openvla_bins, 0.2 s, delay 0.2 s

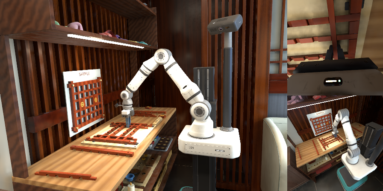R -109 216 1491, 4 99 16, 32 -16 93, 13. Base. Camera 455, -5 -99 -15

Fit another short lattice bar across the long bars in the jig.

128 128 128 128 128 128 64 128 128 128
